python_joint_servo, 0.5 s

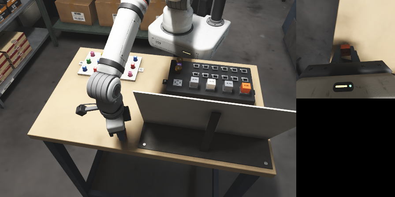R joints -10 52 69 5 62 -124, 711 134 32, -6 7 -100, -74 -67 0, 27. Torso joints 483. Base. Camera 1002 433 679, -54 -36 -76, -53 85 -2
arm.servo_j([-0.177, 0.904, 1.200, 0.086, 1.089, -2.168])
arm.gripper.move(0.027)
torso.move(0.483)
base.move(0.000, 0.000, 0.000)

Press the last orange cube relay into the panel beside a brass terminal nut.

arm.servo_j([-0.142, 0.763, 1.383, 0.084, 1.030, -1.969])
arm.gripper.move(0.000)
